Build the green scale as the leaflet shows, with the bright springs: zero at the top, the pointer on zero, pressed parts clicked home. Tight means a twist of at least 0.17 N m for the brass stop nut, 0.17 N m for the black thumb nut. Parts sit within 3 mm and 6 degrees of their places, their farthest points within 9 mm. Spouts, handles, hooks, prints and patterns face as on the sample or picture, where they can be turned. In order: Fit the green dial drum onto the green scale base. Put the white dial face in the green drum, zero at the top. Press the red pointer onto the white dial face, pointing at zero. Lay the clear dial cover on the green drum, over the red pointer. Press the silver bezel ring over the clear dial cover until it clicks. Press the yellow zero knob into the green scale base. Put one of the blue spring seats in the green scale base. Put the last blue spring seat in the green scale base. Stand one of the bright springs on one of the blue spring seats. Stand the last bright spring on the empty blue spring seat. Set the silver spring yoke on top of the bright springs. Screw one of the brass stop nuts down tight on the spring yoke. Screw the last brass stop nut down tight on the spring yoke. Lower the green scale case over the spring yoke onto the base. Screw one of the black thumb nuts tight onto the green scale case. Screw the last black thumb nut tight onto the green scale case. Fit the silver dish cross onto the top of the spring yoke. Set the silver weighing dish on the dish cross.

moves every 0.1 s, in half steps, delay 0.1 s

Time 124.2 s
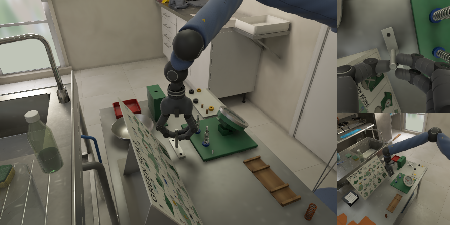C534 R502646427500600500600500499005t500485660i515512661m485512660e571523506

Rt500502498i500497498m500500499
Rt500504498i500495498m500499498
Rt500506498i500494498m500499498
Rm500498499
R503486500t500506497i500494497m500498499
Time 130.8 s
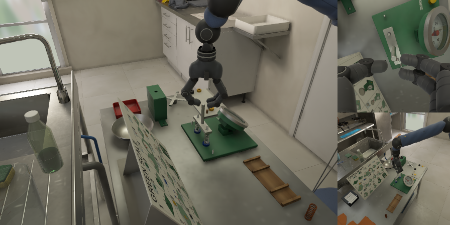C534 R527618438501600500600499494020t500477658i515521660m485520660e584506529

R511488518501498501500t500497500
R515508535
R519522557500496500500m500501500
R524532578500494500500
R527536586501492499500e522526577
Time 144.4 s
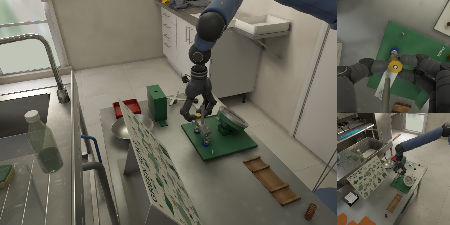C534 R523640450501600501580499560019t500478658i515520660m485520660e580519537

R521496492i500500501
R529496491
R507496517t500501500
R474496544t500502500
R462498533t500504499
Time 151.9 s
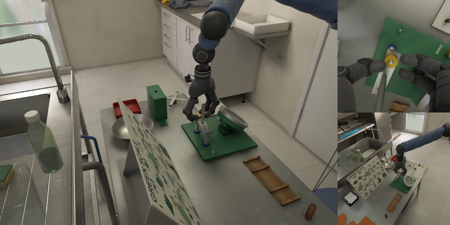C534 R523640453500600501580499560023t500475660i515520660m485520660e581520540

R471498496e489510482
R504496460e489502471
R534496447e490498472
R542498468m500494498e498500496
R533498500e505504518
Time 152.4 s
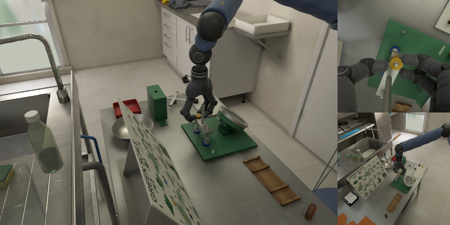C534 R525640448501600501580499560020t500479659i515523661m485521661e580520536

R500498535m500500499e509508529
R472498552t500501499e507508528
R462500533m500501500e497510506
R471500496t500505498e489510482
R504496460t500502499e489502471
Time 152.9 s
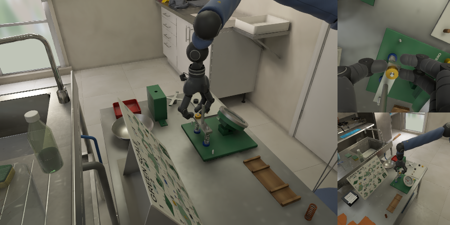C534 R520640453501600500580499560021t500478658i515520660m485524660e580521538

R534496447m500496500e492498476
R542498468t500499500m500494499e497502494
R533498500e505504518
R500496535m500499500e509506529
R472496552t500501500e509508529
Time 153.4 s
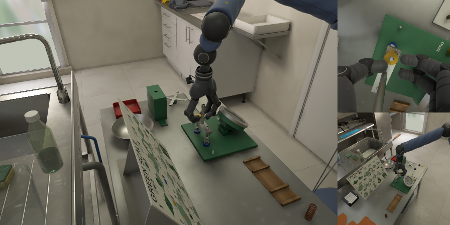C534 R526639449500600500580500560023t500474660i515520660m485519660e581520538

R461500535m500501500e499510507
R470500497t500506498e489508479
R502496462t500502499e487502470
R534496447e492500476
R544498467t500499501m500494499e498502496
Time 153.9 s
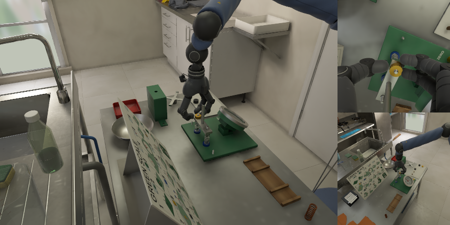C534 R523640449501600501580499560020t500479658i515521660m485522661e580520536

R535496500t500499501e505504518
R502496534m500499500e509506529
R473498554e507510528
R462502536t500506498e499510507
R472502499t500506497
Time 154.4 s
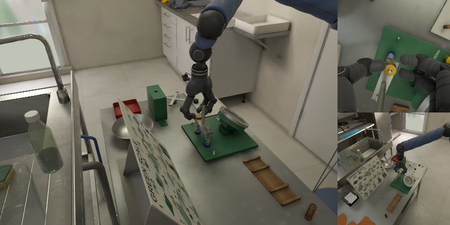C534 R522640454501600500580499560020t500477659i515520660m485520660e581521540

R502496462t500502499
R533494449t500499500
R526496475t500499501
R505498512m500497499
R498498517
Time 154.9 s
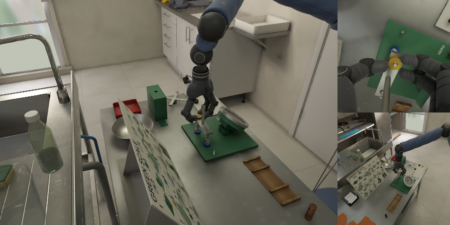C534 R524640449500600501580499560019t500478659i515520660m485520660e580520537

hold
hold
Rt500501499
Rt500500499i500496500m500496500
R504498496499502501500i500495500m500495500
R504498493499504501500i500495500m500495500
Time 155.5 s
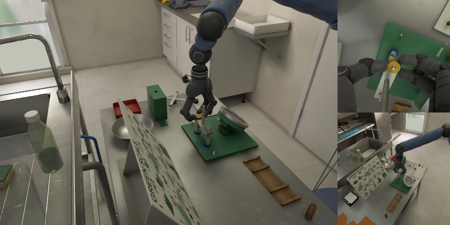C534 R524640449500600500580499559017t500477659i515517660m485518660e580521537

R504496493500504500500i500495500m500501500
R503496494500504500500i500495500
R503496497500506500500t500501500i500500499m500499499
R501496499500510500500t500508497i500494497m500492497
R501498499500520500500t500515492i500489493m500486493
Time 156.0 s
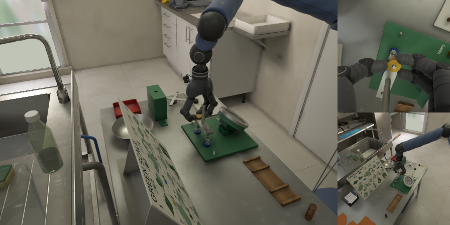C534 R524640449500600500584499554014t500479658i515515660m485517660e580521537

R501498499500528500500t500516491i500487493m500486493e497506500
R501496499500532500500m500485493
R503496497500534500500t500516491i500486492m500483491
R503498497500534500500t500517490i500484491m500481490
R501498499500532500500
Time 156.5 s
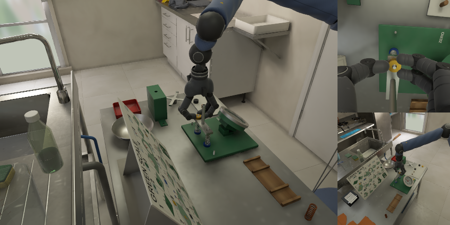C534 R524640449501600500596499528012t500481658i515514660m485517660e579523538

R501496499500524503500t500519489i500483490m500480489
R503498497500516503500
R503498497500514500500
R503498497500512500500
R503498497500512503500
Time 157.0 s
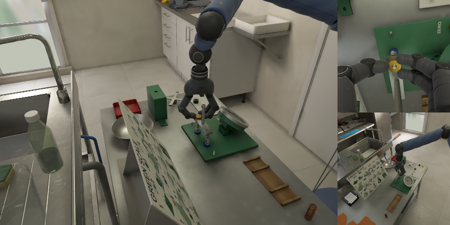C534 R524640449501600500599499513012t500481658i515513660m485517661e579524538

R503496500500500500500
hold
hold
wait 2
R503498497501502501500
R503498497500512503500
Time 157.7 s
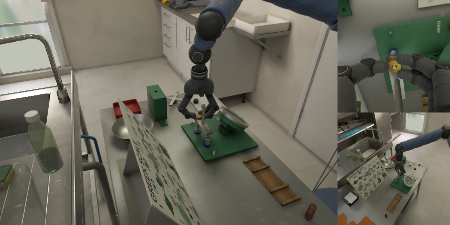C534 R524640449502600500599498513012t500481658i515513660m485517661e579524538

R501498496500520503500
R501498499500516503500
hold
Ri500485491m500479488
hold
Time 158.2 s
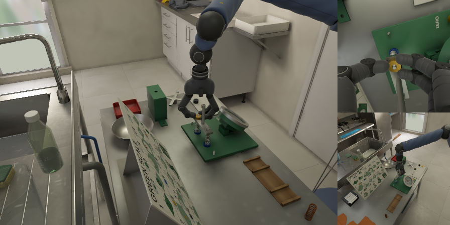C534 R524640449500600501600500503012t500481658i515513660m485517661e579525539

hold
R501498496500510500500
R501498496500516500500
hold
hold
R501498496500510503500m500478487
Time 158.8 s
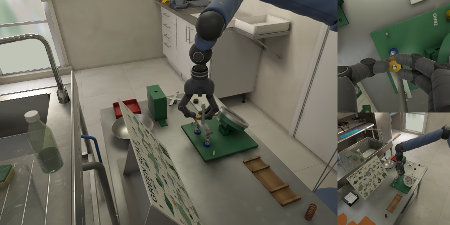C534 R524640449501600500600499496011t500481658i515512660m485518661e579525539

R501498496500516503500
hold
R501500496500504500500
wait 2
R501496499500500500500
Rt500519489i500488492m500477486
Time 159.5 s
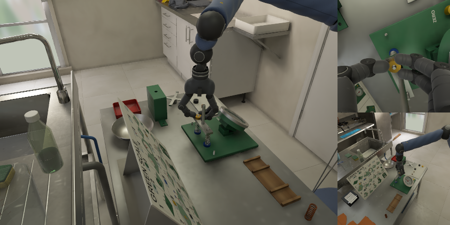C534 R524640450500600500599500490011t500481658i515510660m485518661e579526540

hold
hold
R503496500500500500500
hold
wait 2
Rt500513492i500492495m500483490
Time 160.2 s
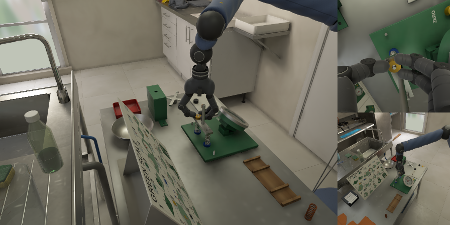C534 R524640450500600500600500491011t500481658i515510660m485518661e579526540

R501498496t500504498i500498499m500495498e498496490
R500498494503502500500t500499500i500501500m500501500e498490485
Rt500497500i500502500m500502500e497494489
R501500496500502500500t500496500i500504500m500504500
Rt500496500i500504500m500504500
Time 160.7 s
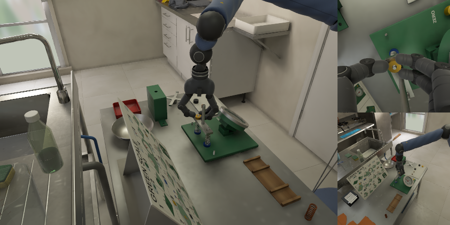C534 R524640450500600501599500490014t500479658i515512660m485520661e579524539

Ri500504500m500504500
Rt500499500i500503500
R503496497501500501500t500501500i500502500m500503501
hold
R501498499m500502501
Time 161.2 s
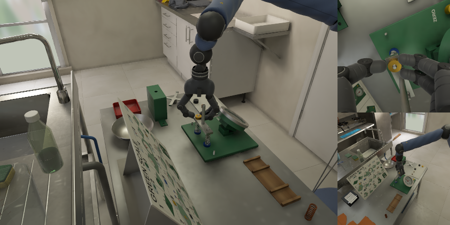C534 R524640449500600501599500489021t500476658i515517660m485523661e579525539

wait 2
Ri500499499
R503498497500492500500e500490492
R503498497500460500500e504476487
R503498497501426501500i500498499
R504498498501412501500
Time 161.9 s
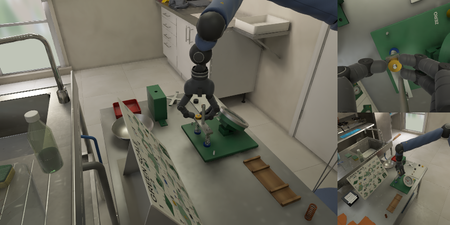C534 R524640449500600501600500510021t500477658i515518660m485523661e580520537

R504498498500412500500e498500496
R503498497500412500500i500498500m500499501
R503496497500420500500i500499500m500498500
R503494497500452500500
R503496497
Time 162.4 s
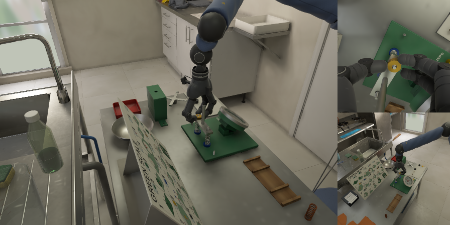C534 R524640449500600500564500577020t500477658i515516660m485523662e580518536

R503498497501498501500
hold
R503496497500500500500i500498500
Rt500505501i500499500m500493499
R503496497500502500500i500499500
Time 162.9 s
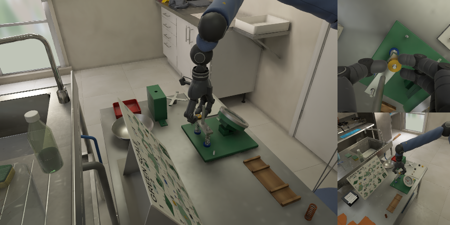C534 R524640449500600501562500579020t500477658i515517660m485523662e580518536

R503496497500504500500i500500499m500493499
R503498497500506500500t500500499i500499499m500498498
R501498499500506500500t500507495i500492496m500491495
R503498500500506500500t500515490i500485492m500485491
R503496497500512500500t500519488i500482490m500481489
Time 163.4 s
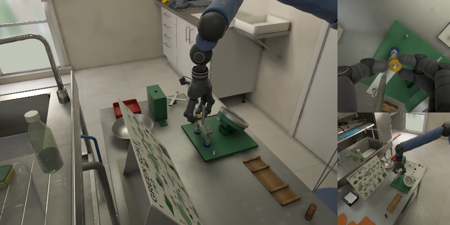C534 R524640448500600500564499577016t500480658i515517660m485519661e580518536

R503496497500522500500
R503496497500530500500t500519489m500480489e497506500
R503496497500532500500i500483491
R503496497499532501500i500484491
R504496496499524501500
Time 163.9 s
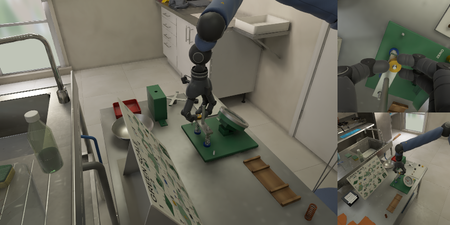C534 R523640449501600501580499560013t500481658i515514660m485520662e580520536

R504496496500516500500
R504496496501514501500i500488492m500478487
R503496494501514501500
R503496494500512500500
R503496500500498500500
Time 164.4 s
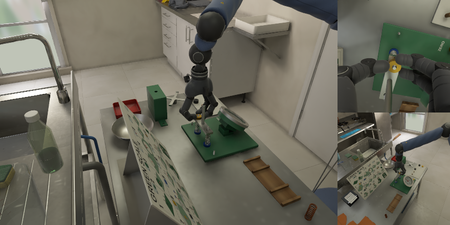C534 R523640449501600501587499549012t500481658i515512659m485521662e580520536

hold
hold
Ri500490494m500477486
hold
R503496497501502501500
R504498496500510503500
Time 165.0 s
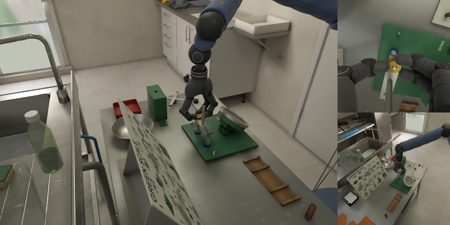C534 R523640449501600501587499549012t500482658i515511659m485521662e580520536

R504498496500520503500
R504498496500516503500
Ri500492496
R504498493500504500500
Ri500494498m500476485
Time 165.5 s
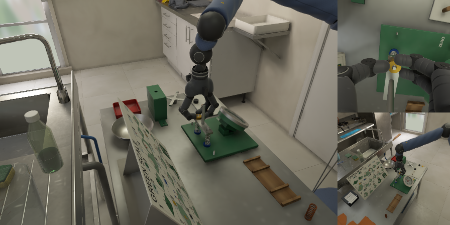C534 R523640449500600501591500541011t500482658i515509657m485521662e580521537

hold
Rt500515492i500495499m500480489
R503498497t500506497i500498499m500492496
R503498500t500499500i500501500m500501500
Rt500498500i500502500m500502500
R504498498501500501500t500496500i500503500m500503500
Rt500496500i500504500m500505500
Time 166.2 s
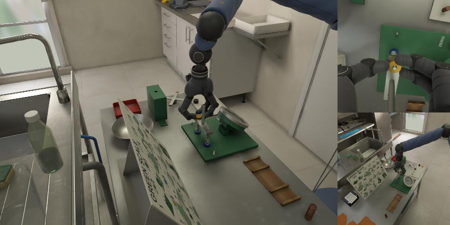C534 R523640449500600501592499540013t500480658i515510657m485522662e580521537

Rt500496500m500502500
Rt500499500i500504501
hold
R503496500t500499500i500507501m500501499
R503486503t500497501i500509502
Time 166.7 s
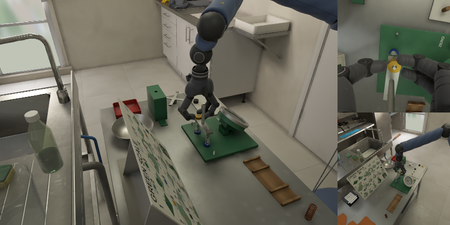C534 R523640449500600502591500540021t500477658i515515657m485525662e580521537

R503478506m500500499
R505482521500496500500m500499499
R508492539500492500500i500502501m500499499
R511502566500488500500m500499499e523504555
R513506590500482500500i500501501e531506571
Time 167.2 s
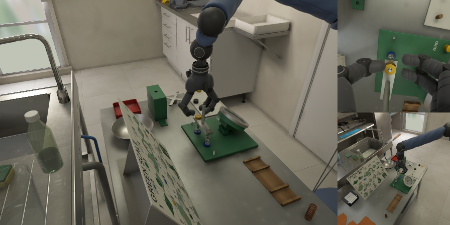C534 R524637454500600501590500543028t500474659i515523659m485525661e582520542

R514506601500478500500e537510579
R515506603500474500500
R514506601500472500500
R515506603501472499500
R515506603501472499500e545516570
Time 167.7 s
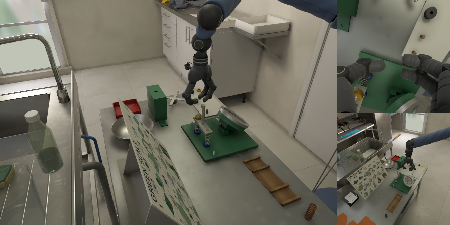C534 R528640484500600500577500564028t500474659i515524660m485525661e595524568

R515504603500472500500
R515504603501472501500
R515506603503472500500
R514506604501472499500e548526560
R514506601501472499500e550528558
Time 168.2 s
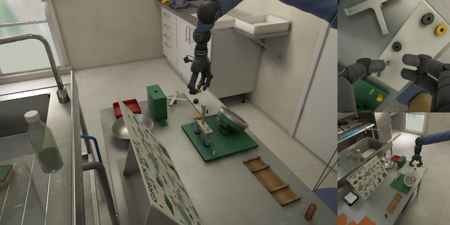C534 R531642511500600500559500581028t500474659i515524660m485525661e607529584

R514506596503476500500e547530553
R513508590501478501500e542534546
R511522574503482500500e533530535
R509536556503486500500e520528523
R504542531503490500500
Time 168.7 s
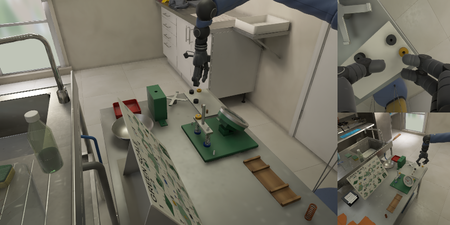C534 R534647538500600500539500592028t500474659i515524660m485525661e621539599

R503538511500494500500
R503522503e497522503
R503506500
hold
hold
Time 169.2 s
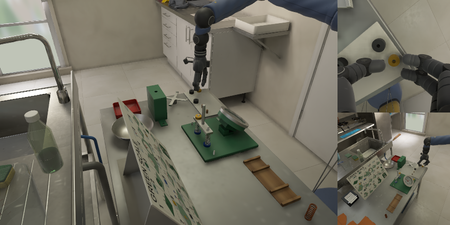C534 R535654541501600500535500594028t500474659i515524660m485525661e622542600

R503510497
R503522497e493518499
R503526497e493528502
R503520500e496524502
R503510500e499514501
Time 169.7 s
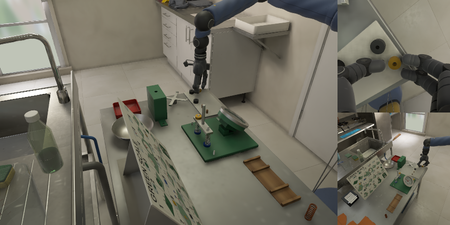C534 R535659540501600500535499594028t500474659i515524660m485525661e620545600

hold
hold
Ri500501500
Rt500504500i500496500m500496500
Rt500505500i500495500m500495500
hold
